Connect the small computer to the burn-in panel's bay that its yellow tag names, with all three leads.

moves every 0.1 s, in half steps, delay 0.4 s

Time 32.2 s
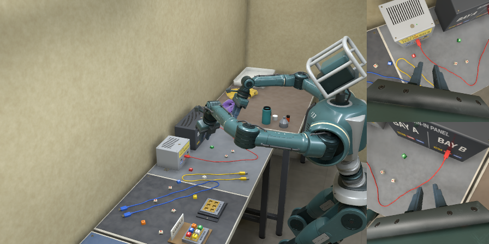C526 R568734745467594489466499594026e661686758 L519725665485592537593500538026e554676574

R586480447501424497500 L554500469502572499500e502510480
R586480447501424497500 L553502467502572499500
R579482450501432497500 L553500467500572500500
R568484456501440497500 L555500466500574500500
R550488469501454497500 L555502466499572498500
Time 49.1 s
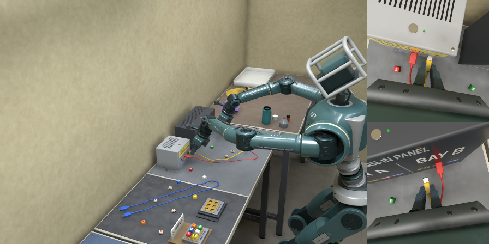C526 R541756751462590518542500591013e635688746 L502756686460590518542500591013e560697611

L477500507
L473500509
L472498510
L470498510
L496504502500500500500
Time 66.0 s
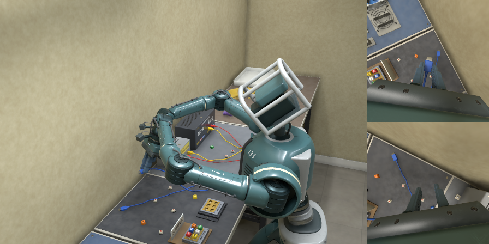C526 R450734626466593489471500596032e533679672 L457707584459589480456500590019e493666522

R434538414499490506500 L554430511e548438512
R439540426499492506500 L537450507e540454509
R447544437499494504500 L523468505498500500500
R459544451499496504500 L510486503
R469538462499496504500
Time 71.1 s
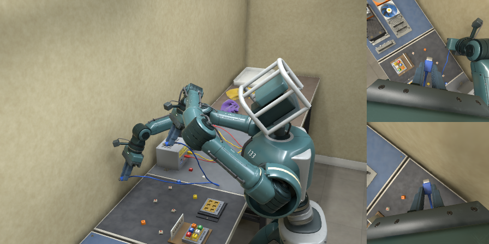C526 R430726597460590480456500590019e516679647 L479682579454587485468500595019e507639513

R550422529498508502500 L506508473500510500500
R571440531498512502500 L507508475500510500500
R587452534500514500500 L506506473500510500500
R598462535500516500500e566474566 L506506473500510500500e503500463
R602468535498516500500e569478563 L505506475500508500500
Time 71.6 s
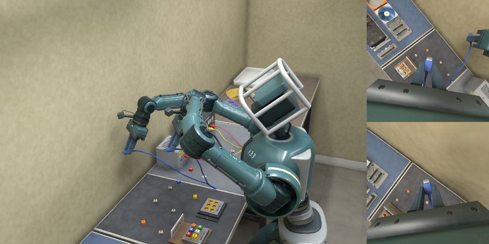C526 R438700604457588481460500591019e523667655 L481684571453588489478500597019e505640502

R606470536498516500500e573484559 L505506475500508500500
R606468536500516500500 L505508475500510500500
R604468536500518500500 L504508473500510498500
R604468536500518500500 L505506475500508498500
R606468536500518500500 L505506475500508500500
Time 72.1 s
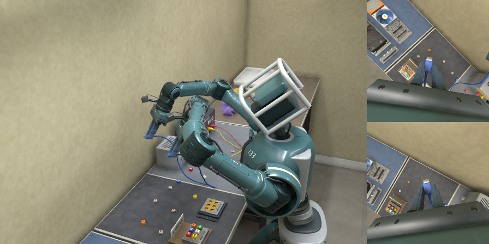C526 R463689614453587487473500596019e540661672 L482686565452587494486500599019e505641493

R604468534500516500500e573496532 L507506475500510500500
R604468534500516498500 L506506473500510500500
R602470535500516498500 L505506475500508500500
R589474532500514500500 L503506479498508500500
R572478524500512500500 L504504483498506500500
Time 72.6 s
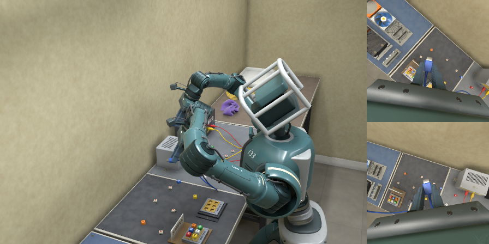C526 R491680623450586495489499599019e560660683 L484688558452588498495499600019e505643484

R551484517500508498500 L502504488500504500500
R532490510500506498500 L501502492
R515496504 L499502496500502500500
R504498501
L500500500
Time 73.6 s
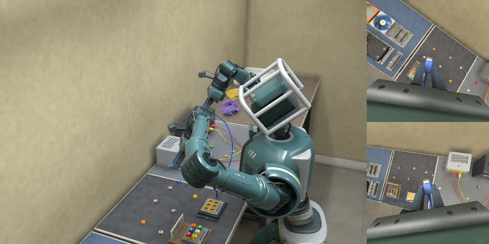C526 R515673631450587501502500600019e574662688 L485690552451587501503500600019e506646476

B496488492
B495484490
B493479488
B492475485
B491472483
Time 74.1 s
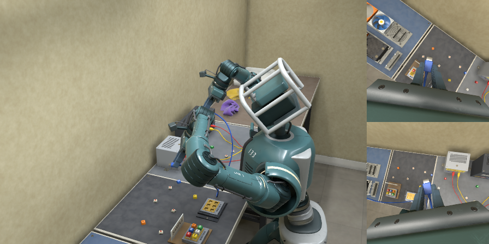C526 R518673636450587502503499600019e578662691 L487690557451587502504500600019e507646480

B490469481
B489467480
B488465479
B487463478
B487462477
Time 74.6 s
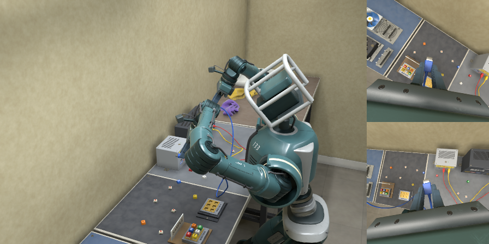C526 R529673651450587505509500600019e592662703 L493690574452587505510500600019e510646497

B487462477
B487462477
B488463478
B489465479
B489467480
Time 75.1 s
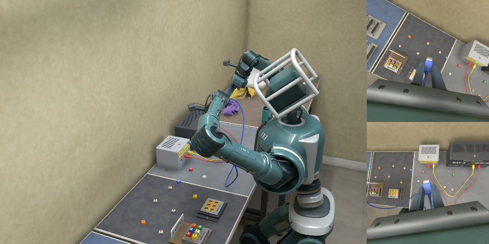C526 R550673676451587509518500598019e615662720 L507690603452587509519500598019e516646522

B489469481
B490472483
B492475485
B493479487
B495483489
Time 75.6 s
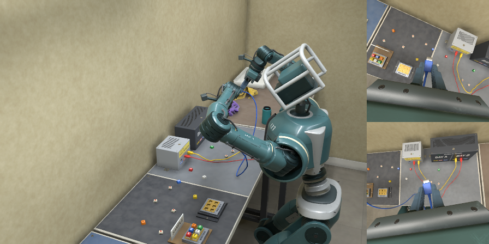C526 R569673695452587513525500597019e638662735 L521690625453587513526500597019e523646545

B496487492
B497491495
hold
hold
hold
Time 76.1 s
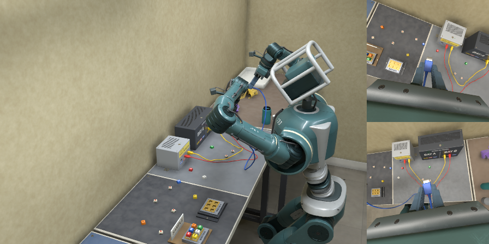C526 R579673705452587515529500596019e651662742 L528690637454587515530500595019e528646557

hold
hold
hold
hold
hold
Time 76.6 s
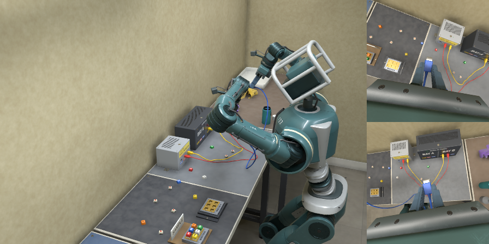C526 R579673705452587515529500596019e653662743 L529690637454587515530500595019e529646558

hold
R502504510
R504508524
R509512544500502500500 L499502498500502500500
R510518563499504498500 L498504496500504500500
R515524583499504498500 L498504496500504500500
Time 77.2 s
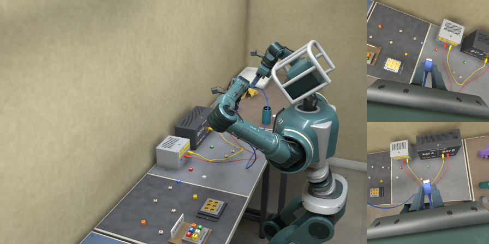C526 R580673705452587515529500596019e653663743 L529690637454587515530500595019e529646558

R517528598500504500500 L497504497500504500500
R520530605500506500500 L497504497500504500500
R519532607501506497500 L498504496500504500500
R519530607501506497500 L498506496500504500500
R518530606502506499500 L498506496499504498500
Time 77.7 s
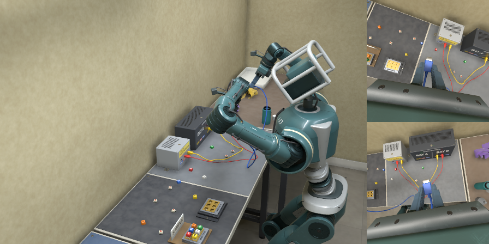C526 R583679724453587515532500595019e663674744 L528690636454587516533500594019e528647557

R518530606500506500500 L498506495499504498500
R517532604 L497506497500504500500
R511536594502504499500 L494514501500504500500
R503544580501506497500 L489524505499504498500
R487554560 L483540510499504498500
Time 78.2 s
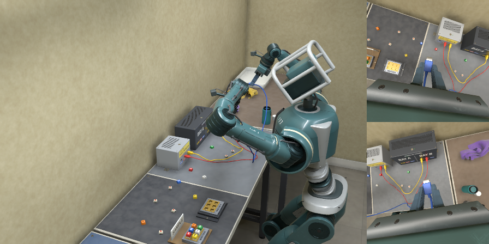C526 R588687753455587518537500593019e673684743 L528692635455588518537500593019e527649555

R475564542499504498500 L477554517499504498500
R464572522 L471568524499502498500
R456578509498502496500 L466576528498502496500e479532522
R452582501 L465582531498502496500e481534526
R451582502498502496500 L465582531500502496500e481538526
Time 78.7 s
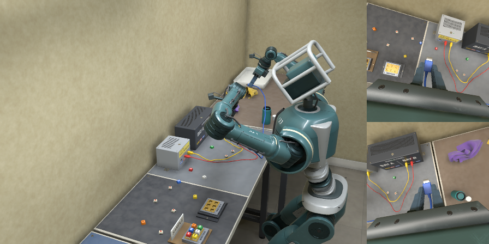C526 R588698771456588519540500592019e674687742 L525699637457588519540500592019e524654556

R451582502 L465582531500502496500e481542526
R451580502499502498500e464490512 L465580531e483542531
R453578499499502498500 L468578532499502498500e486540532
R453572497 L470574535499502498500
R454572494499500498500 L473570538
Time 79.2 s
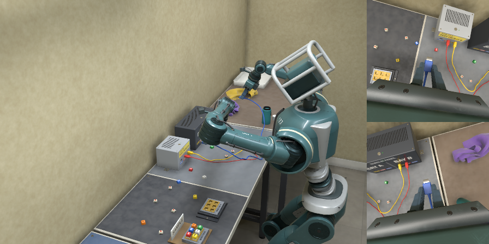C526 R575720774460590518541500591019e667687744 L516720644460590518541500591019e519663563

R453568492 L477566541
R454564490 L478562545
R455558487 L480558544
R460550489 L484552538e501528541
R468542492 L487542530e503520536
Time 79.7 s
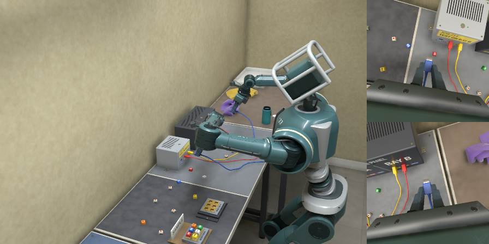C526 R562740773462591518542500591019e656686747 L507740654462591518542500591019e516674573

R478528494 L492528521
R487516495 L495516513
R495508498 L496508506
L499502503
hold
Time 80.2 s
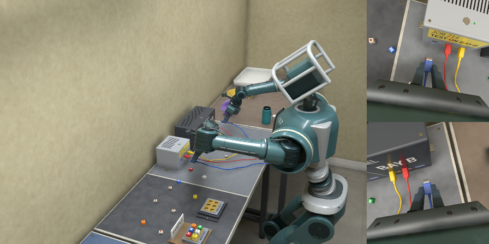C526 R552754770462591518542500591019e645688748 L503754664461591518542500591019e516682583

hold
hold
hold
R499498498
hold
hold
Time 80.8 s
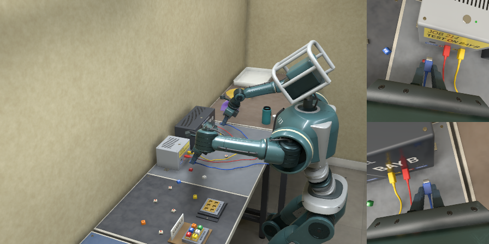C526 R551756770461591518542500591019e644688748 L502756665461590518542500591019e516683584

hold
L497500499
L492500501
L489500505
L489498505
L491498504
L490500502
L489500505
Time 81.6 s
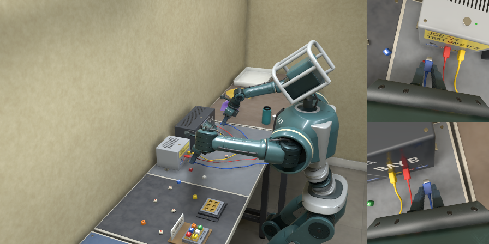C526 R551755770461591518542500591019e644688748 L501756665461591518542500591019e516683584

L489500505
L491500504
L489500505
L489500505
L489500505
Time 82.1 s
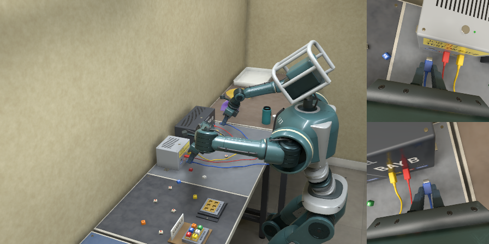C526 R551755770461591518542500591019e644688748 L498755667461591518542500591019e516683585

L489500505
L489500505
L489500505
L489500505
L491500504
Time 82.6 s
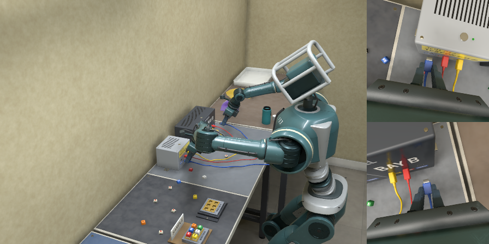C526 R551755770461591518542500591019e644688748 L495755668461591518542500591019e517684586

L492498506
L487498506
L485500506
L482500508
L480500509
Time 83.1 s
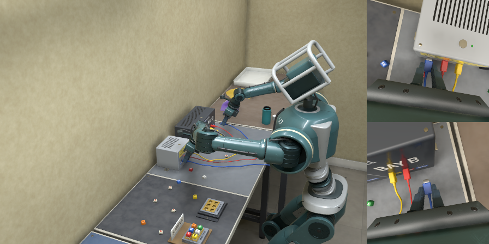C526 R551755770461591518542500591019e644688748 L493756669462591517542500591019e517685587

L476500511
L476500511503500503500
L474500511
L471500513
R496504502 L465500515e502498505
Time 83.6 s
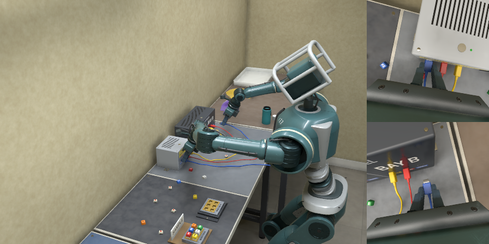C526 R551755770461590518542500591019e644688748 L491755670463591517542501591019e517685588

L496504502500500500500e499502498
Le498504496
hold
hold
hold
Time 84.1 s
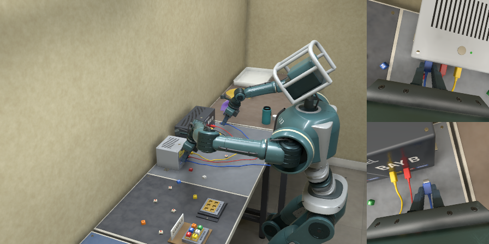C526 R551756770461591518542500591019e644688748 L491756670465592515542501591019e517686589

hold
L501502502
L503502501
hold
L504502500
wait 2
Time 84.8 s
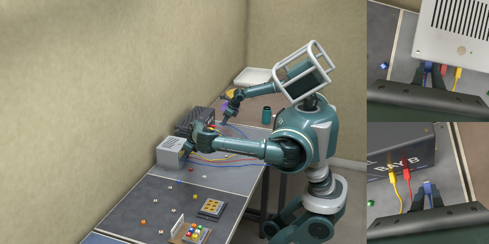C526 R551755770461591518542500591019e644688748 L491756670464592516542501591019e517686589

R498500501
R494500501
R489500500
R487500501
R490502502
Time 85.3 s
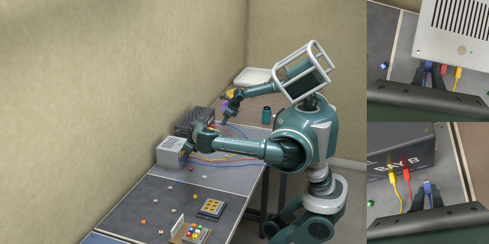C526 R551755770461591518542500591019e644688748 L491756670464592516542501591019e517686589

R490502502
R487500501
R488500503
R491500504
R491500504
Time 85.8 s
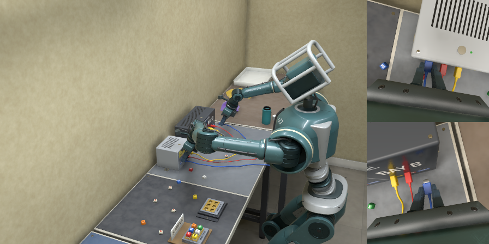C526 R547756770461591518542500591019e641688748 L491756670464592516542501591019e517686589

R489500505
R490500507
R489500505
R489500505
R489500505
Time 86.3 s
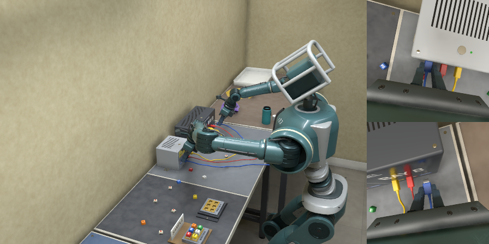C526 R545756771462591518542500591019e638688748 L491756670464592516542501591019e517686589

R492500506
R492498506
R489498505
R489500505
R487500506
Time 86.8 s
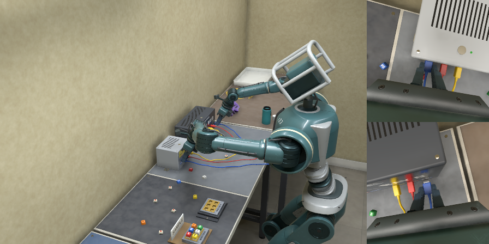C526 R542756773462591518542500591019e635689748 L491756670464592516542501591019e517686589

R486500508
R484500509
R483500510
R483500510
R479500512
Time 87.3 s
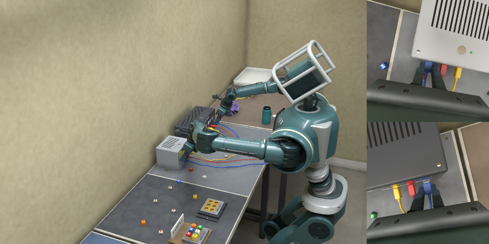C526 R540756773462591517542500591019e632689747 L491756670464592516542501591019e517686589

R473500514
R470500516
R499502503500500500500 L499502503500500500500
R500502500
hold
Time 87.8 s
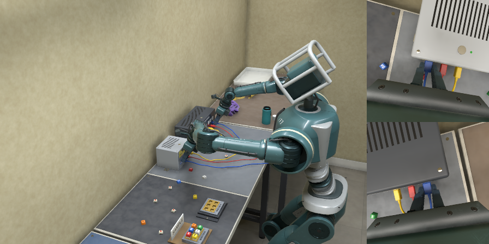C526 R539756774464592516542500591019e630689747 L491756670463592517542500591019e517686589

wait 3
R500502500
hold
R502502499
hold
hold
L500500500
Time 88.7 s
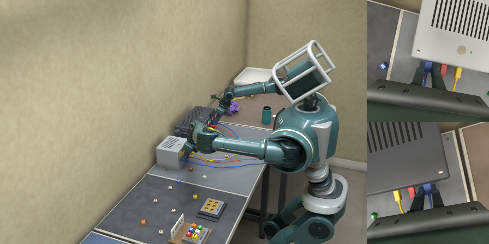C526 R539756774464592516542500591019e630689747 L491756670463592516542501591019e517686589

hold
hold
hold
R502502499500500500515 L500500500500500500515
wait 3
R502496499 L500498500
R504492498 L502494499
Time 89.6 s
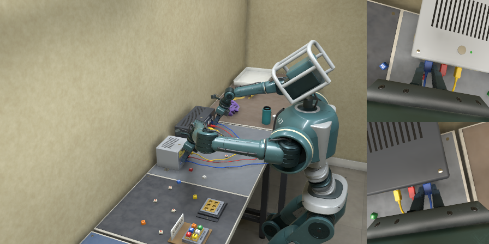C526 R539756774464592516542500591032e631690747 L491756670463592516542500591034e517686588

R510482498 L507482497
R515468495 L515464494
R523454488 L522448481
R532442479499500498500 L525440463499500498500
R544436465498500495500 L522442440498502496500
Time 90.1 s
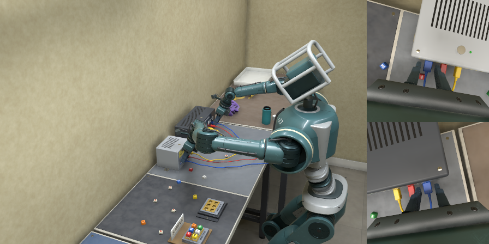C526 R540754773464592516542500591034e632689747 L492754669463592516542501591034e517685588

R555436452497502493500 L517448414498502495500e496464417
R564442441496502491500 L510458393497502493500e500468397
R570448432495502489500 L505464378496502491500
R573450424493502488500 L502468372493502490500
R573452422492504486500 L502470372494500492500
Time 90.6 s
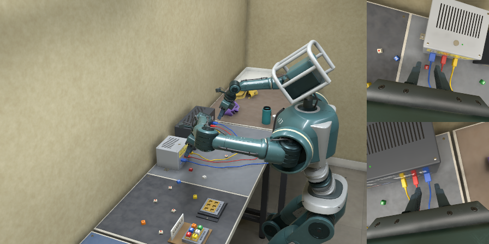C526 R549741767466593516542500591034e643684748 L497741660465592516543500591034e516676574

R572454425494504485500 L502470370496500491500
R564458432494502487500 L500470371496502491500e547502383
R553466446493502490500e524490494 L500470371494502492500
R536478462494502492500e512494497 L501470373494502492500
R521488478e505494498 L500472377494502492500
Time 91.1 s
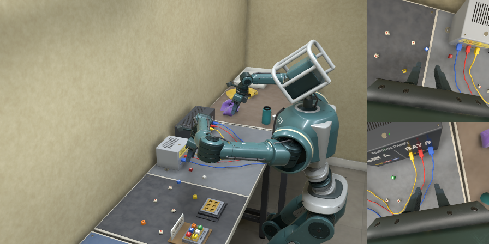C526 R570726747477597512544500590034e657683747 L498730624473595513543500590034e521674541

R509496490e502498499 L501474388496502491500
L501478408497502493500
L500486435496500495500
L499494463497500497500
L498498486
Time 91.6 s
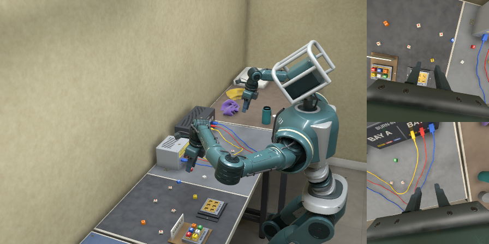C526 R578720738482598509545500589034e661681746 L499722591480597511545500589034e536678516

hold
hold
L500500500
hold
hold
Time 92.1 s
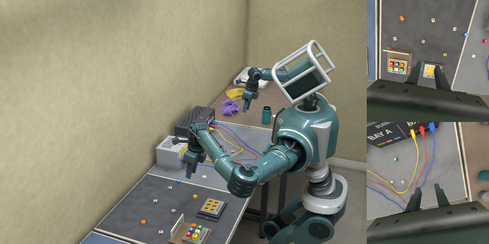C526 R578720738482598509545500589034e661682746 L499720581482598509546500589034e541681510

hold
hold
hold
hold
hold
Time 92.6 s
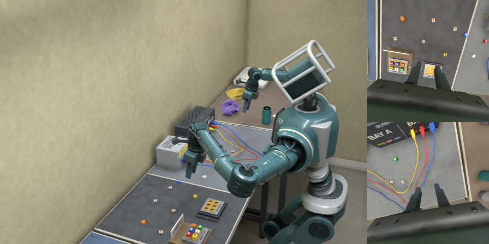C526 R578720738482598509545500589034e661682746 L499720581482598509546500589034e541681510

hold
hold
hold
hold
hold
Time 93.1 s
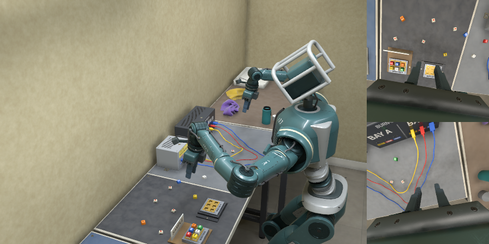C526 R578720738482598509545500589034e661682746 L499720581482598509546500589034e541681510

done
